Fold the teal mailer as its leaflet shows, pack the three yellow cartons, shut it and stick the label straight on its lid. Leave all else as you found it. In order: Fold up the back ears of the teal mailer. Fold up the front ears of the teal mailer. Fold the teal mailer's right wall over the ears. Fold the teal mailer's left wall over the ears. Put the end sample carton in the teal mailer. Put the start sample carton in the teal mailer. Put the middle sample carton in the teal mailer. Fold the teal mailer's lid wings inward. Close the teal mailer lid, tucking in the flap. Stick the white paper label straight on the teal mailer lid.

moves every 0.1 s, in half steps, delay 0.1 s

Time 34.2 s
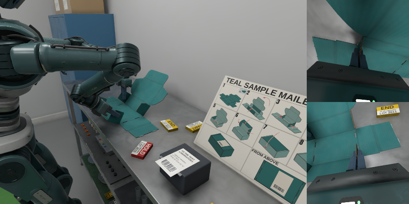C523 R453607456561568541557499418002e474530398 L449612517492600495557501418002e384535537

R510502509483500525500
R512502511482500528500 L501502498
R512504509482500528500
R512504509482500528500
R512506509483500526500 L501500498501500496500
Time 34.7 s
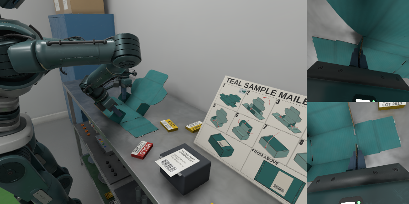C523 R455607457545584530557499418003e475522394 L449612517492600496557501418002e384535537

R512506509483500526500 L497502497508500486500
R512508509480500528500 L493502494515500475500
R512508509480500528500 L491502494518500472500
R513510507483500526500 L493502494520502472500
R513510507483502526500 L493504494520502470500
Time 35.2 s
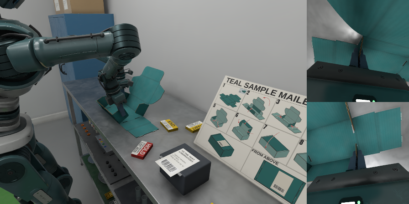C523 R458608460520597513557499418003e474516394 L448612517508600506557501418003e379533541

R513512507481502526500 L494504492520500470500
R511514507481500526500 L493504494520500472500
R511514507481500526500 L493506494518502472500
R511516505481500524500 L493506494518502470500e488512505
R507516504484500523500 L494506492520502470500
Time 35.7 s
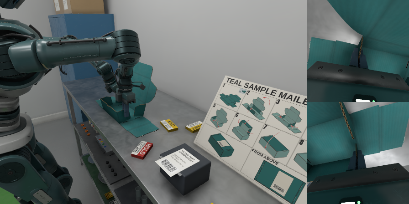C523 R461610461493600495557500418003e474521398 L446613515534591525557501418002e373534544

R504512501490500514500 L496506493520502470500
L496508493518502472500
L497514495511502482500
R500506500500502500500 L499520496
L499530496
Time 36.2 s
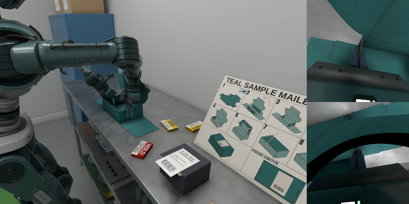C523 R462611462482598488557500418003e473525401 L445615514555574539557500418002e371540544

L499538496e506514493
L499538496498502501507
hold
hold
R502504501501500498500
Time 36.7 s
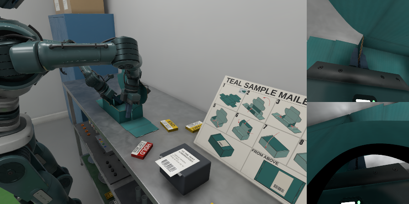C523 R462612462481597487557500418003e473525402 L445616514554575538557500418003e372540544

hold
hold
R502504501501500498511
hold
hold
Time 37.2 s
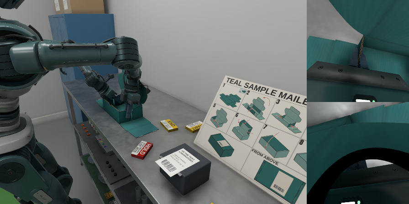C523 R462612462482598488557500418011e473525402 L445616514554576537557500418003e372540544

hold
R502484501500500500514
R502456501
R504436501
R502432501e500458494
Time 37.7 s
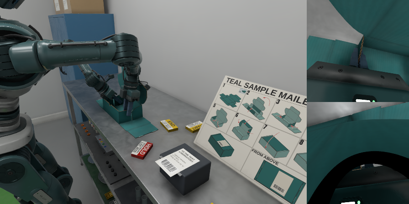C523 R461606462482598488557500418028e473523400 L445616514554576537556500417003e372540544

R519448484501500498472
R545476454502500492500 L496530499
R565500432505500489500
R568510429507500489500
R568516429507500487500e501496424
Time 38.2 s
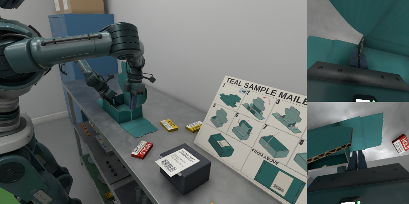C523 R471597451488599491557499418001e475515389 L445616514554576537556500417003e372540544

R566522428505500487500
R563532432505498487500
R560544435505498487500
R544556450504500491500
R524572473
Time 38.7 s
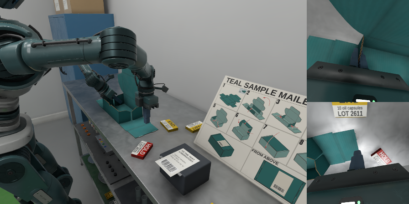C523 R488606432500600497557498418000e474517369 L445616514554576537556500417003e372540544

R510572492501500498500
R504556501
R501534502
hold
R502510501
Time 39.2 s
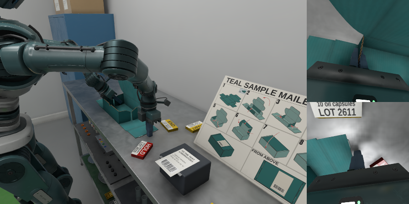C523 R490618431502600498557498418000e474524369 L445616514554576537556500417003e372540544

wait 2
R497504505500502500500
R493500511
R489500520500502500500
R488500522
R492500514
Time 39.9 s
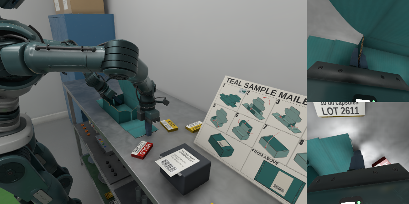C523 R489618432502600498556497417000e475525371 L445616514554576537556500417003e372540544

R492498514
R492490514
R492478514
R492472516
R491472520
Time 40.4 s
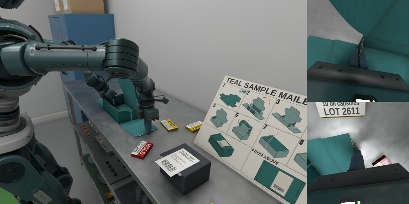C523 R489616432503600496555495417000e475523371 L445616514554576537556500417003e372540544

R490472522
R488472524
R487474526
R485478527
R484482529503500503500
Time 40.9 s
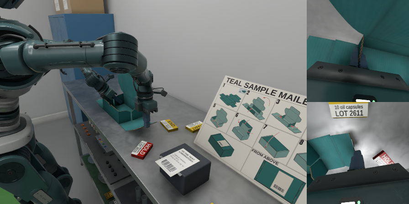C523 R487609435503600497556496417000e475520371 L445616514554576537556500417003e372540544

R487486526
R507500496
R529520462
R532554457
R519576474
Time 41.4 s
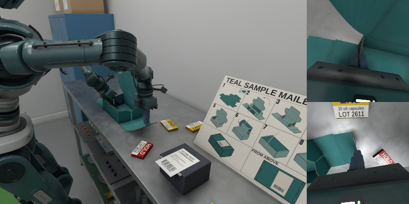C523 R488607434502600498556497417000e474520369 L445616514554576537556500417003e372540544

R503558497501500502500
R495522513505500503500
R491502518516500510500
R490496516526500517500e495506472
R492490516530500520500e491506463
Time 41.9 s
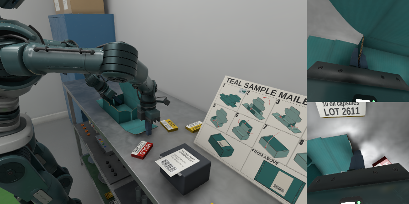C523 R488618433498600504556504417000e474526367 L445616514554576537556500417003e372540544

R488484522530500520512
R488480524528500520500
R487480526525500517521
R482480528514500510500
R486480521501500502512
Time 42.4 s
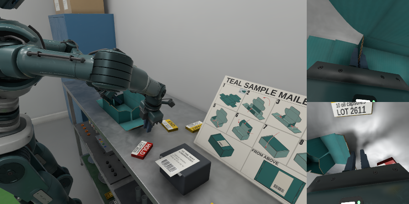C523 R486612436480594529552535423020e471529358 L445616514554576537556500417003e372540544

R489476520491500494500
R489476518483500487512
R492474514475500485500
R493472513474500483512
R493468513474500483500
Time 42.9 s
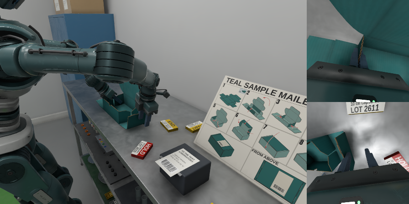C523 R483606441486597520554524420042e473524363 L445616514554576537556500417003e372540544

R493466513474500483511
R490466516477500486500e505462553
R486468521484500490509
R481472526491500494500
R475478533
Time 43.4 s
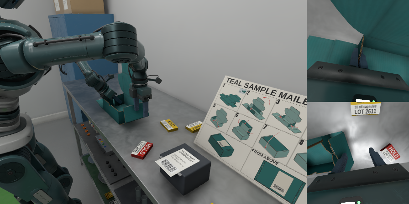C523 R480597444501600499556499417070e474514375 L445616514555575537556500417003e372540544

R470484542
R468494550
R467506553
R465516555
R465528555499498502500e494508561
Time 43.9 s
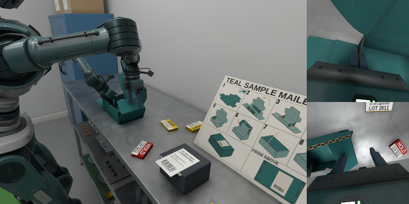C523 R472593455502600498555497417070e474513386 L445616514555575536556500417003e372540544

R468536552500498500494
R479542542508500492500
R492542531517500484485
R505538520520498478500
R513536512519500474486
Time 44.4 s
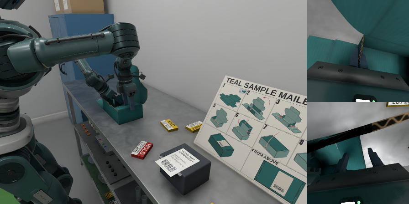C523 R464601468508600504556499417055e473516398 L445616514555575536556500417003e372540544

R518534509520500472500
R521530506518500472486
R522528504520500472500
R523526508519500474486
R525522507517500475500
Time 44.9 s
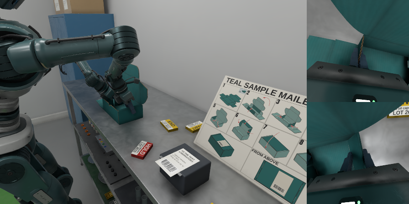C523 R468608469533592522556500417031e474518398 L445616514554575537556500417003e372540544

R525522509516498477490
R529524510513500481490
R529524510510502484490
R525522509506502491492
R519522505501502496493
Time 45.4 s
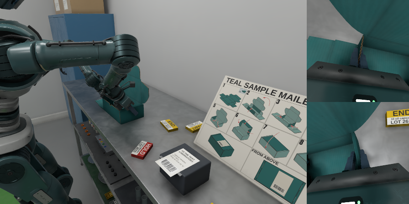C523 R472611470549580534557500418015e474524397 L445616514553576539558500419003e372540544

hold
hold
hold
R517518507499504498497
R517518507499504498497
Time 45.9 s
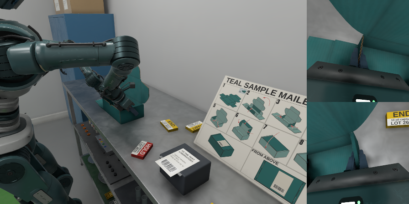C523 R473611470550579536557501418010e474525396 L445616514553576539558500419003e372541544

hold
hold
hold
hold
hold
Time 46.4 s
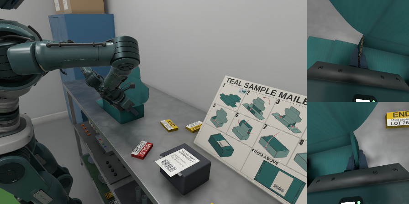C523 R473611469550579535557500418009e474525396 L445616514553576539559500419003e372541544

R514516508500504500500
hold
hold
hold
hold
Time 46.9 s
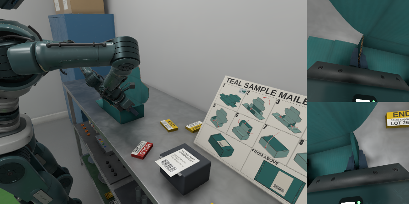C523 R473611470550579536557500418009e474525396 L445616514553576539558500419003e372541544

hold
R507528504500500500500 L499530496501504496508
R502540501500496500500e498520508
R498548499498496501500
R498550499
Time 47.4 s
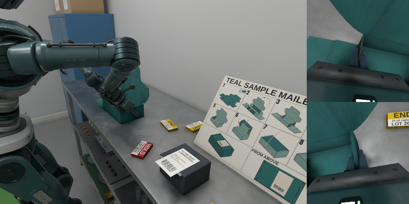C523 R473612470551578537559500419009e474526397 L445616514553575538559500419003e372540544

R498550499
R498546499499500504508
R498546499
hold
R502540499501500496500
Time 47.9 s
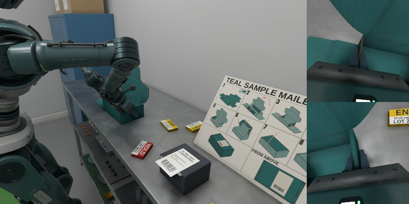C523 R473614470548580536559500420017e474526397 L445616514553575538558500419003e372540544

L499530496503504497511
hold
hold
hold
R507536498 L495522503503500497514
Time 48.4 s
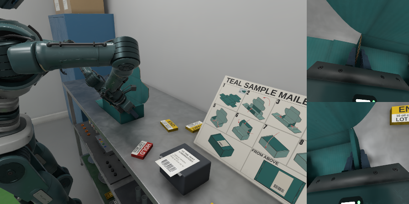C523 R472615470546581536560502420017e474525397 L445616513554576537557499418014e372540544

R507532498 L495486503
R507528498 L495444505e494470509
L502410507e493452511
L498408508502498499497e486448513
L475446524495498513500e468454519
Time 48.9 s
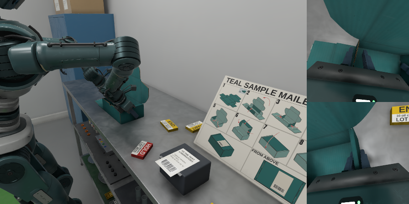C523 R472614470546581536560502420017e474525396 L444605513555575537556499417028e370534546

L451486543485498525500e443460528
L441504551479498532497
L439508550479498534500
L442512549479498532497
L441518551479498532500
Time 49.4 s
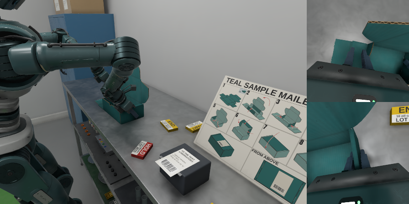C523 R472614470546581536560502420017e474525396 L431598523536589527558501418022e356524552

L443522551479498532497
L446526550479498532500e463496507
L448532548479498532497e479500503
L454540542480498530500e491510504
L470562529486498521497e506520500
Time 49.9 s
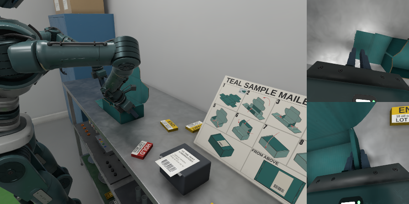C523 R472614470546581536560501420017e474525397 L415603536508599508559502419013e344523555

L485578519496500509500
L496570507499500502497
L501550502500500500500
L502528501500500500497
hold
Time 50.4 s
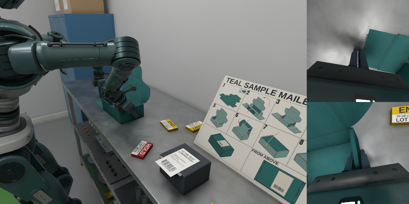C523 R472614470546581536560501420017e474525396 L410620540499600502559502420004e347530554

hold
hold
hold
hold
hold
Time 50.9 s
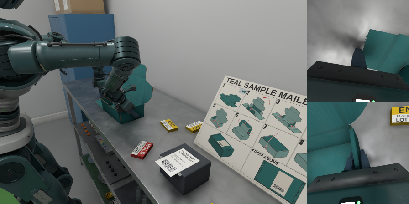C523 R472614470546581536560501420017e474525397 L410620540499600502559502420000e347530554

hold
hold
hold
hold
hold
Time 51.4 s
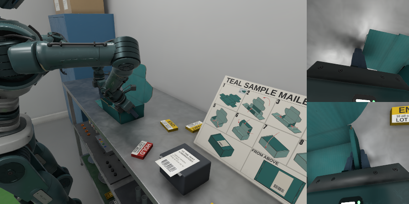C523 R472614470546581536560501420017e474525397 L410620540499600502559502420000e347530554

hold
hold
hold
hold
hold
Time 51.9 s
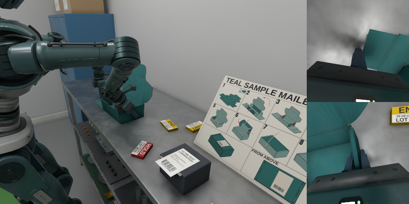C523 R472614470546581536560501420017e474525397 L410620540499600502559502420000e347530554

hold
hold
L501464502508500492500
L501420502515500481540
L505400497517500475540
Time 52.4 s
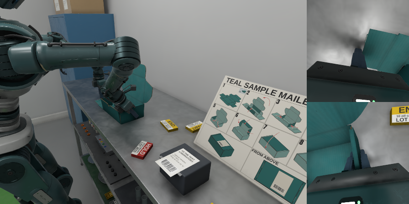C523 R472615470546581536560501420017e474525397 L410617540501600504559502420000e345529555

L512408485517500475540e456466503
L532438459517500475539e502476499
L548468434517500475500
L556484422516500477500
L559490418514500477500
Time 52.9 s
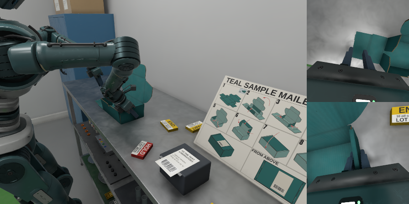C523 R472614470546581536560501420017e474525397 L416597531525595520560501420034e340522555

L559492416514500477500
L560496421514500477500e600512473
L562518446511500480500
L562544475507500487474
L557566505503500495500
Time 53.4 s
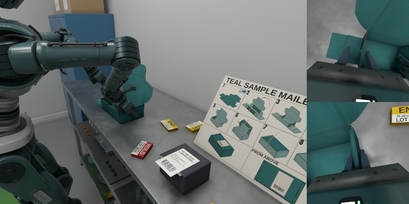C523 R472614470546581536560501420017e474525397 L432596511544583533560500420046e365526549

L552574524
L541564525e515528490
L528548518e513518491
L516526510
hold
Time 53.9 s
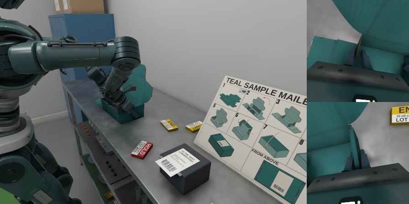C523 R472614470546581536560501420017e474525397 L444612514546582535560500420020e373535545

hold
L501502502500500500480
hold
hold
hold
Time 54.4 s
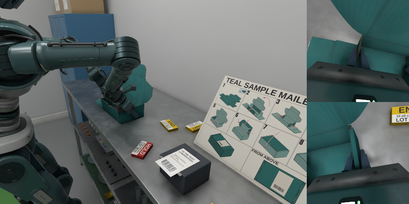C523 R472614470546581536560501420017e474525397 L444612514546582535560500420005e373535544

hold
hold
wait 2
L501506498507500487507
L499510496514500477500
L499518498510502484500
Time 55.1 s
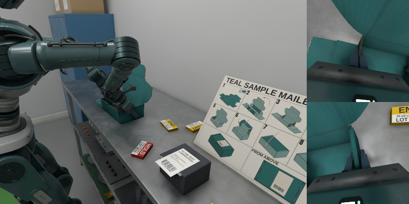C523 R472614470546581536560501420017e474525397 L444613514549579537560501420002e373537544

L501528498
L501538498
L501546498497502503507e506518491
L501546498
L499542498498502499500
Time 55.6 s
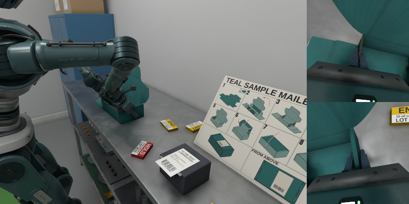C523 R472614470547581536560501420017e474525397 L444614514554573542560501420003e373540543

hold
hold
R507512498 L497536495
R509496498502502492500
R519490507
